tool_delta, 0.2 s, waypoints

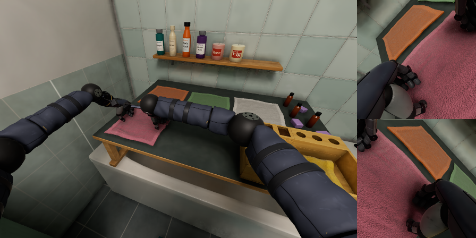R -100 449 512, 0 100 3, 12 -3 99, 33, tips 16 26 123, 21 74 125, 4 74 125, -13 75 121, -28 77 109. L -278 449 573, 1 100 3, -52 3 -85, 34, tips 15 -25 123, 21 -73 125, 4 -74 125, -13 -75 121, -28 -77 109. Base. Head -3 39. Camera 465, 0 63 78, 100 0 0

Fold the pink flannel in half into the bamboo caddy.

R500500504500500500508t499491502i500500501m500498501r500498500l500498500 L499501504499500498506t499506502i500499500m500501501r500500500l500501500 B500500500 E500500
